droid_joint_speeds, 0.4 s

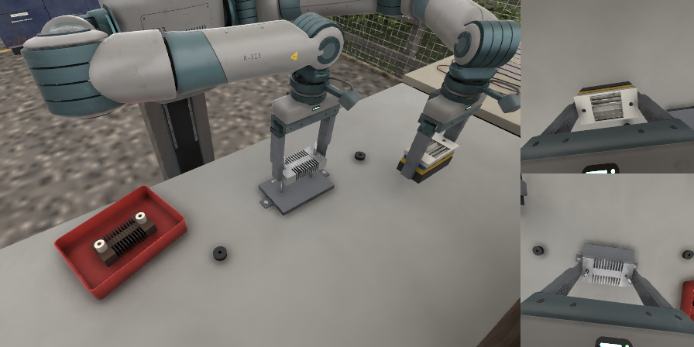R joints 103 9 -94 90 103 -89 81, 580 54 80, 0 -1 -100, -1 -100 1, 110. L joints 105 36 -105 73 103 -88 34, 726 301 67, 0 0 -100, -2 -100 0, 110. Torso joints 596. Base. Camera 927 -278 512, -60 39 -70, 56 83 -1

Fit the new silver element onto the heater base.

[-0.12, 0.01, -0.07, 0.05, -0.12, 0.09, 0.04, 0.22, 0.00, 0.00, 0.00, 0.00, 0.00, 0.00, 0.00, 0.22, 0.000, 0.000, 0.000, 0.000]
